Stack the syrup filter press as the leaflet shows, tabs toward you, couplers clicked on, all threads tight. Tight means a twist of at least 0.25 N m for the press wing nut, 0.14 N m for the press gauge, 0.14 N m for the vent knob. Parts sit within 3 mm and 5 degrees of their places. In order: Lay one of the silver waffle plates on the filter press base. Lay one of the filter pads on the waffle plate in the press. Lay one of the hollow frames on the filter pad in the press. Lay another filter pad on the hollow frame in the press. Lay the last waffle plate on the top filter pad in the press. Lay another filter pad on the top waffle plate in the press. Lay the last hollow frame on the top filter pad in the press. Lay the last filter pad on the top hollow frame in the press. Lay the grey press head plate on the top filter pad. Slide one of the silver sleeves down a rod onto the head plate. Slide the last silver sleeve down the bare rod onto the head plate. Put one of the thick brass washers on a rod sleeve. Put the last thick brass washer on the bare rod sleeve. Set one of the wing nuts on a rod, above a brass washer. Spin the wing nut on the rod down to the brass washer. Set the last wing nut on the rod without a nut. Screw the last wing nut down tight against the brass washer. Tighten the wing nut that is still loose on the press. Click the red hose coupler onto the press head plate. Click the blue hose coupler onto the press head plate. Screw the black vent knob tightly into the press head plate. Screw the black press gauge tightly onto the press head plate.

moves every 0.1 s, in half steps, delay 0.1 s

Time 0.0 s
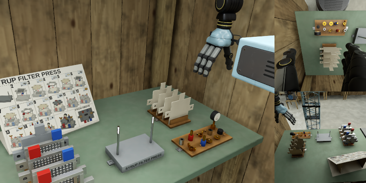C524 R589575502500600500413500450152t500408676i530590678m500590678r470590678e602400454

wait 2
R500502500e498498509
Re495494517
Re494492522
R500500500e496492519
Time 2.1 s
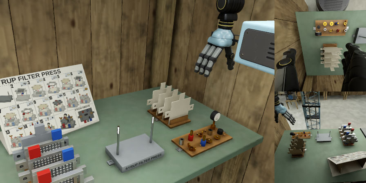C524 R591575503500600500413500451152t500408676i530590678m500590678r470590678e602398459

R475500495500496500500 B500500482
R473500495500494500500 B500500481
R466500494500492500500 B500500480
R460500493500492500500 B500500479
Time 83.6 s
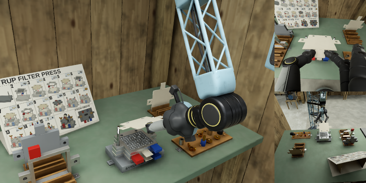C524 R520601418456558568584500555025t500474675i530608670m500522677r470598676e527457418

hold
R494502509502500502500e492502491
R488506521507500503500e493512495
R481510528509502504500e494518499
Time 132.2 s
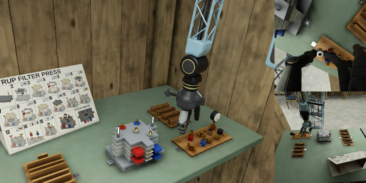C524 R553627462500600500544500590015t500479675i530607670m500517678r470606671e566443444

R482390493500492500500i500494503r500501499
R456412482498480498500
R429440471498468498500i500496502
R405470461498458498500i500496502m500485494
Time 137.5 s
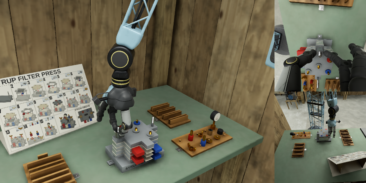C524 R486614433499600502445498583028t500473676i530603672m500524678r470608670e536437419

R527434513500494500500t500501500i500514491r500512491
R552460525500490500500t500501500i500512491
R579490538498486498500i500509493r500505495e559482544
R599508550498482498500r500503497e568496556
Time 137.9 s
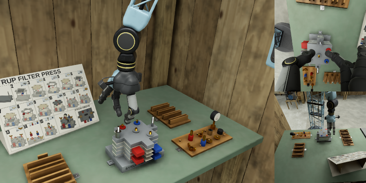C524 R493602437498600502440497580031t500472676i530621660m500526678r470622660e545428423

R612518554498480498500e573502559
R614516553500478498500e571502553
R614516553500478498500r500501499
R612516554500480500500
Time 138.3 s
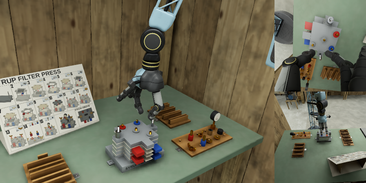C524 R513605446499600501430498571031t500472676i530624657m500526678r470624658e556428432

R613518556500480500500
R614518553500480498500
R612516554500480498500
R612516554500478498500
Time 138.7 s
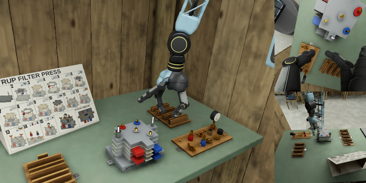C524 R537609458499600501420499559031t500472676i530624657m500526678r470624657e573429442

R612516554498478500500e611520546
R612518554498480500500e618522542
R615518555500480500500e617524534
R610518554500480500500t500499500m500501500e615524527
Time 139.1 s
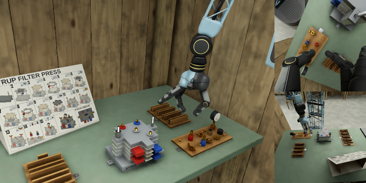C524 R564613471499600499410499544031t500472676i530624657m500526678r470624657e602434453

R608524550500480498500e612532523
R601534548500482500500e602542521
R577556538500486500500e565556520
R547574521502492500500e526566519
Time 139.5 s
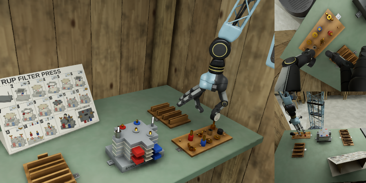C524 R584618481499600499405500532032t500471676i530624657m500527678r470624657e620440457

R518570509e495558515
R504548501e482538510
R500524500e483520505
R500508498500500500500e490506502
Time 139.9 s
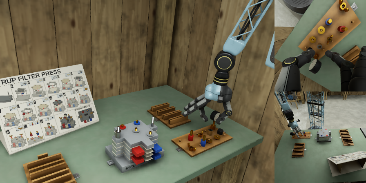C524 R591631484499600499404500528033t500471676i530624657m500527678r470624657e624453460

hold
hold
hold
R500498500
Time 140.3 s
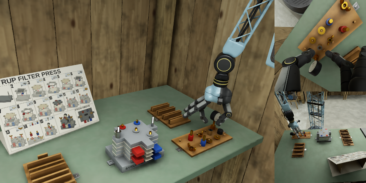C524 R591632483499600499404500528033t500471676i530624657m500527678r470624657e623453460

hold
R498498500
hold
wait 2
R502512500
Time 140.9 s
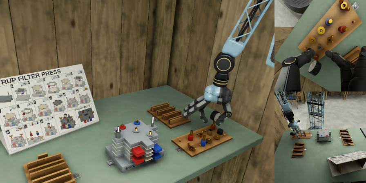C524 R590632483499600499404500528033t500471676i530624657m500527678r470624657e622453460

R502528500
R502544500
R500550502
R502544500
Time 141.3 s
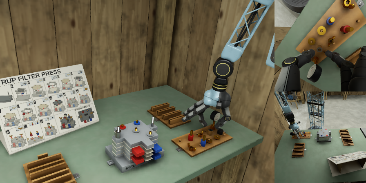C524 R591639483499600499404500528033t500471676i530624657m500527678r470624657e621458461

R500532500t500502500m500499500
R500518498t500505500m500495500
R500506500m500492500
Rt500505500m500495500
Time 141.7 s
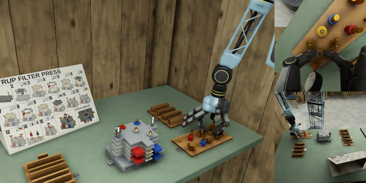C524 R591645483499600499404500528027t500474676i530624657m500524678r470624657e620465462

Rt500505500m500495500
Rt500505500m500496500
Rt500503499m500496499r500500501
Rt500508497i500497502m500486495r500495504
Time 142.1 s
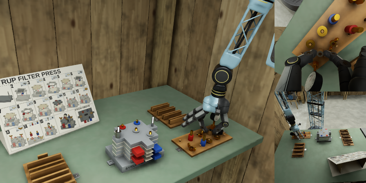C524 R591645483499600499404500528018t500478676i530624657m500519678r470625657e619465462

Rt500514494i500493506m500477490r500493506
Ri500493506r500490508
R500500500t500514495i500492506m500479491r500494505
Rt500512496i500492506m500481492r500496503
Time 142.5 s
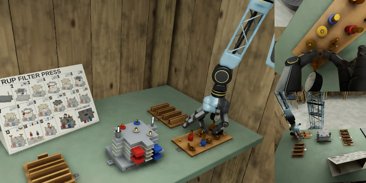C524 R591645483499600499404500528014t500479675i530618663m500517678r470612667e619465462

R500502500i500492506r500498501
Ri500492505r500498501
Rt500511496i500492505m500482493r500498501
Rm500483493r500495503
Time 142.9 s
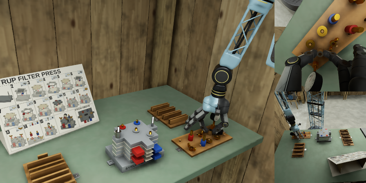C524 R591645483499600499404500528015t500479675i530607670m500517678r470609669e619465462

Ri500494503r500494503
R500492500r500495503
R500476500i500495502r500495502
R500450500i500495502r500495502
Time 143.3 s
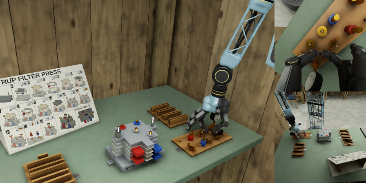C524 R591644483499600499404500528015t500479675i530601674m500517678r470603673e619464462

R500420500i500495502r500496502e516426487
R500398500r500495502e527410481
R500386500e542406476
R495382497e541404470
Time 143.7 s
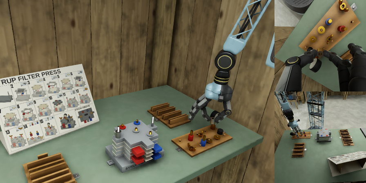C524 R591626484499600500404499528015t500479675i530595676m500517678r470597675e621450460

R485384495500504500500e532410467
R462400485500510500500
R434428474498520498500
R406460465498526498500
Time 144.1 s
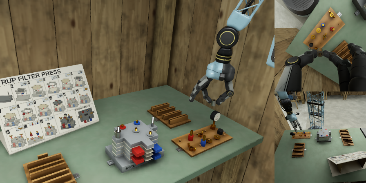C524 R585603481499600501406499533015t500479675i530595676m500517678r470595676e626430453

R392484460498530498500
R388496457498532500500
R385500455500532500500
R388500457500532500500e392500478
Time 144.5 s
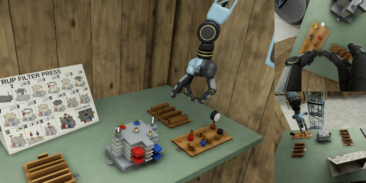C524 R563600473500600500416500554015t500479675i530595676m500517678r470595676e606424449

R385500455500532500500e402502476
R388500457500532500500
R388498457500532500500
R396500459500528500500
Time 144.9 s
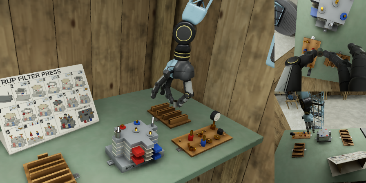C524 R538600464500600500431500573015t500479675i530595676m500517678r470595676e583424444

R412504466500522502500
R441512477500516502500
R471524487500510502500
R489524494
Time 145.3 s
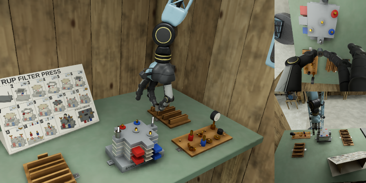C524 R522603457500600500444500583015t500479675i530595676m500517678r470595676e566428438

R496514499
R500502500500500500500
R502498500
hold
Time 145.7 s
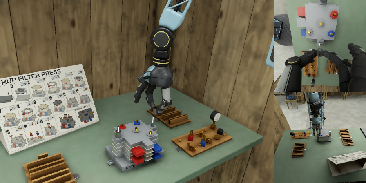C524 R521605457500600500444500583015t500479675i530595676m500517678r470595676e564429438

R495502497502500502500
R488506488503500504500
R487508486503500504500
R493510493
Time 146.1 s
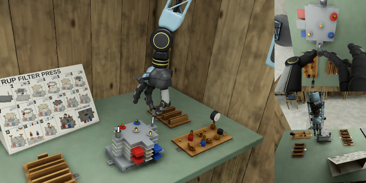C524 R519606455498600501444498583015t500479675i530595676m500517678r470595676e562429437

R498514500
R500516502
R502512500
R502506498
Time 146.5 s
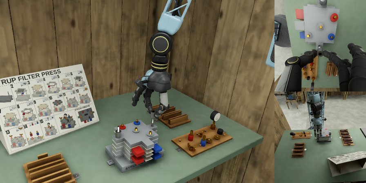C524 R519609455498600501444498583015t500479675i530595676m500517678r470595676e560431436

hold
hold
hold
R500510500
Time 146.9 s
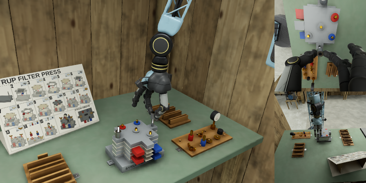C524 R519609455498600501444498583015t500479675i530595676m500517678r470595676e559432436

R500520500
R500534500
R500538500
R500534500
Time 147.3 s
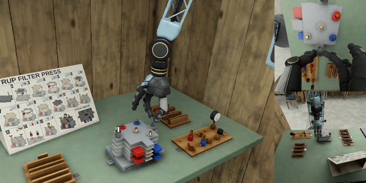C524 R519615455498600501444498583015t500479675i530595676m500517678r470595676e558435437

R500524500
R502512500
hold
hold
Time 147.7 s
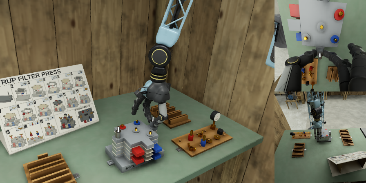C524 R519619455498600501444498583015t500479675i530595676m500517678r470595676e556440437

hold
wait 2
R500502500t500505498m500491497
Rt500499500m500499500
Rm500501500
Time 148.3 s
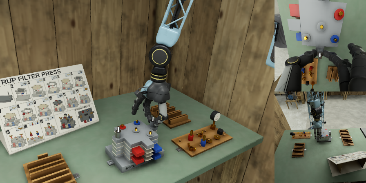C524 R519619455498600501444498583015t500479675i530595676m500517678r470595676e556440437

hold
Rt500499500m500501500
R500498500
R500484500t500495500i500502499m500505500r500502499
R502464500t500493500i500515492m500507500r500515492e518470499
R502438500t500495500i500517491r500517491e529448494
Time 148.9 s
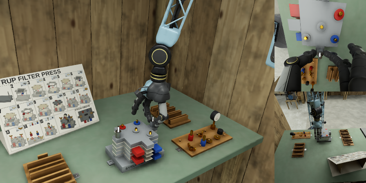C524 R519618455498600501444498583021t500476676i530595676m500520678r470595676e556439437

R502422500t500498500i500516490m500503500r500516490e535436491
R498430500i500515489r500515490e531444492
R500452498i500512491r500513491e526462495
R500476500i500509493r500509493e516482499
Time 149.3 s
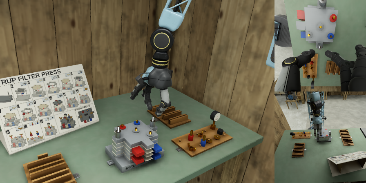C524 R519604455498600502444497583031t500471676i530615664m500526678r470615664e562427435

Re506494501
Rr500502498
Ri500501499
hold
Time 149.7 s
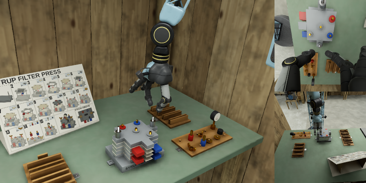C524 R519601455498600502444498583031t500471676i530624658m500526678r470624657e563425435

Rt500491504m500509503r500503497
Rt500470507m500530506
Rt500450504m500550503
Rt500446497m500551497
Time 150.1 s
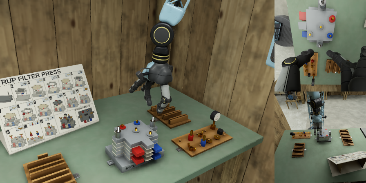C524 R519601455498600501444498583052t500462680i530624657m500537682r470622660e563425435

Rt500463494m500536494
Rt500480494r500504496
Rt500490496
hold
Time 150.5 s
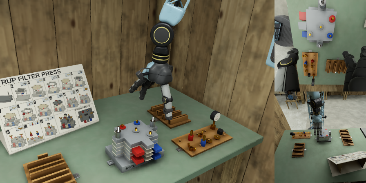C524 R519601455498600501444498583152t500412678i530624657m500589679r470622660e563425435

R502500500500502500500t500499499m500499500r500503497
R515502503500512500500m500497501
R530506506500524500500t500507503i500496503m500488504r500501499
R556510514500540500500t500502499i500501500m500498499r500503497
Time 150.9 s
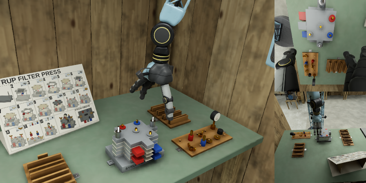C524 R520601455498600502447498585152t500409676i530624657m500589679r470621660e563425435

R577516520498558500500t500504499m500498498
R601520525498576500500t500505498m500498497
R615522527498586500500t500508499m500493499
R620522530498590500500t500510500m500491500
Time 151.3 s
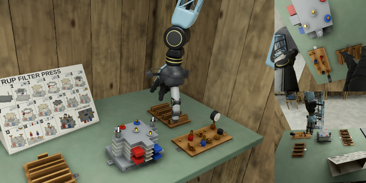C524 R536604459499600501486499599145t500415676i530624657m500583678r470620661e566425436

R620524530498590500500t500510500m500490500
R620524532498590500500t500508500m500489500
R620524530500590498500t500506500m500489500
R621522527500590498500t500505500m500489500
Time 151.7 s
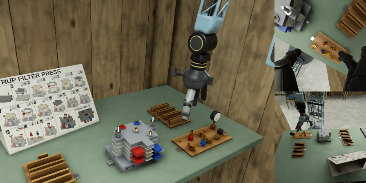C524 R561609466499600500552500586121t500426676i530625657m500570678r470620661e577427443

R617524526500588500500t500506500m500489500
R613530527500584500500t500507500m500489500
R603540527500576498500t500508499m500489500
R575560518500556498500t500509499m500489498
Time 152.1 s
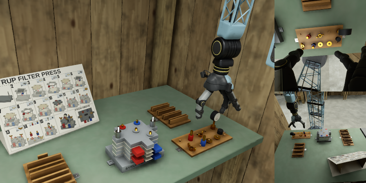C524 R586615472500600500594500535101t500432676i530625657m500557678r470620661e592431450

R543576510500534500500t500509500m500488493
R519570502500514500500t500509500m500489488
R506548501t500509500m500490485
R500522500t500509500m500491489
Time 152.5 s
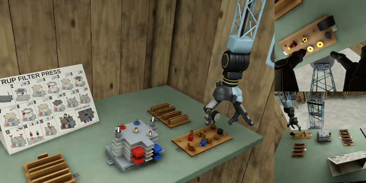C524 R598629474500600499600500506076t500442676i530625657m500541671r470620661e600445456

Rt500509496m500490494
R500500500t500510490m500490498
Rt500511486m500494499
Rt500511486m500496500
